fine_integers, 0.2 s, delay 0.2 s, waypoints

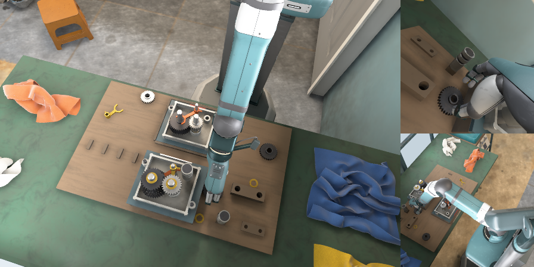R 683 80 81, 0 0 -100, 99 10 0, 53, tips 15 13 124, 24 81 125, 7 81 125. Base. Camera 864 81 858, -38 -13 -92, -38 93 3
68334,7966,8102,21055,23307,31,5284,1493,1318,12447,2422,8098,12546,683,8106,12526,0,0,0

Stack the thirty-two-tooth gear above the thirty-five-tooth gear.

68410,7780,3502,21056,23290,73,7277,1501,318,12433,2417,9047,12526,680,9070,12514,0,0,-4
